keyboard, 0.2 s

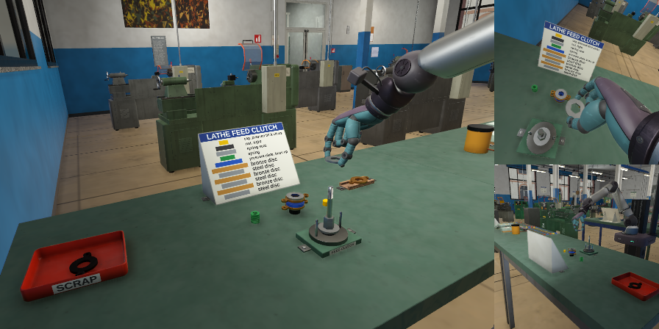R 196 221 682, -31 95 -9, -32 -2 95, 25, tips 14 19 124, 15 74 125, 6 45 62, -10 43 56, -22 41 51. Base. Camera 395, -1 32 95, 100 3 0

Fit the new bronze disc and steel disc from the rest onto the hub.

> d12 w35 e1 x15
